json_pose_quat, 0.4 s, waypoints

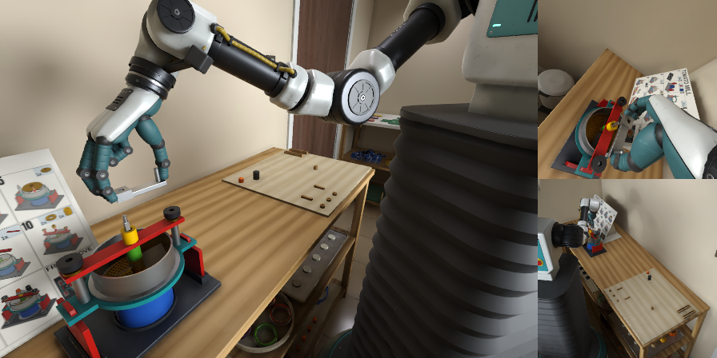R 639 -97 253, -6 -3 -100, 85 53 -7, 68, tips 15 6 124, 24 89 125, 6 89 125, -10 42 56, -22 42 51. Base. Camera 552 308 425, -27 -87 -41, -96 29 2
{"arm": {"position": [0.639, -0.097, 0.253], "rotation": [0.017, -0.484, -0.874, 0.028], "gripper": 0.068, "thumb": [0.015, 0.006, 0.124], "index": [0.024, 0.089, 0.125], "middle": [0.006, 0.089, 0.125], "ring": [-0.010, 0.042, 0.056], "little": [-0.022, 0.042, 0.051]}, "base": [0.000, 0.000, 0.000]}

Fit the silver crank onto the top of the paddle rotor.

{"arm": {"position": [0.643, -0.093, 0.240], "rotation": [0.018, -0.469, -0.883, 0.026], "gripper": 0.054, "thumb": [0.016, 0.018, 0.124], "index": [0.023, 0.083, 0.125], "middle": [0.006, 0.083, 0.125], "ring": [-0.010, 0.042, 0.057], "little": [-0.021, 0.041, 0.051]}}
